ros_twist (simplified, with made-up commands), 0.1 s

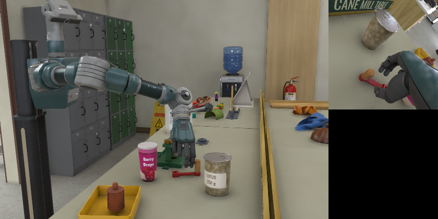R 627 -354 52, -1 -1 -100, 14 -99 1, 33, tips 15 23 124, 24 71 125, 6 71 125, -10 40 66, -22 39 59. Camera 632 -1359 414, -8 98 -18, 100 8 -2

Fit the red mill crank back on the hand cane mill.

twist: {linear: {x: -0.004, y: 0.003, z: -0.120}, angular: {x: 0.00, y: 0.00, z: 0.00}}
gripper: {position: 0.034}
thumb: {thumb_x: 0.000, thumb_y: 0.000, thumb_z: 0.000}
index: {index_x: 0.000, index_y: 0.000, index_z: 0.000}
middle: {middle_x: 0.000, middle_y: 0.000, middle_z: 0.000}
ring: {ring_x: 0.000, ring_y: 0.000, ring_z: 0.000}
little: {little_x: 0.000, little_y: 0.000, little_z: 0.000}
